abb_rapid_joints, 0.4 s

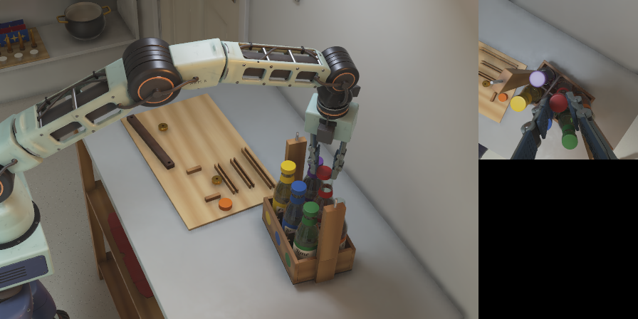R joints 16 54 10 51 -3 72 -55, 698 -106 239, 8 9 -99, 71 -70 -1, 32. Torso joints 435. Base. Camera 35 -1055 1309, 32 66 -68, 91 -41 3
MoveAbsJ [15.9,54.4,10.3,50.7,-2.6,71.8,-54.9], vmax, fine, tool0;
g_MoveTo 32.2;
Set_torso [434.8];
Set_base [0.0,0.0,0.0];

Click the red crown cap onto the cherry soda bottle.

MoveAbsJ [16.1,56.0,10.2,48.3,-2.8,72.2,-55.3], vmax, fine, tool0;
g_MoveTo 0.0;
Set_base [-0.1,0.0,0.0];
